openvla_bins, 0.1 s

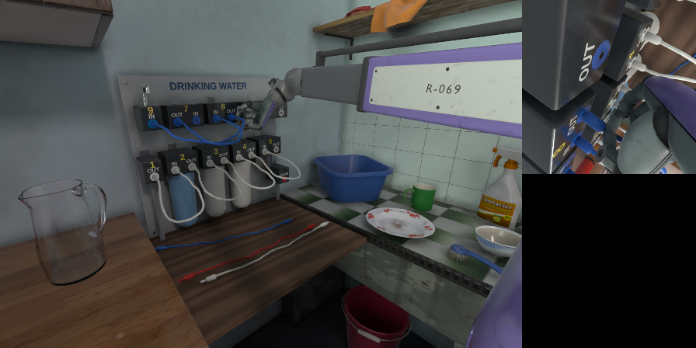R -87 -182 792, -97 11 -23, -3 86 51, 0, tips 18 40 104, 20 54 103, 7 33 70, -8 29 64, -17 31 56. Base. Camera 462, -3 -95 -31

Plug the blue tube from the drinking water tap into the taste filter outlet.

128 128 128 128 128 128 0 128 128 128 128 128 128 128 128 128 128 128 128 128 128 128 128 128 128
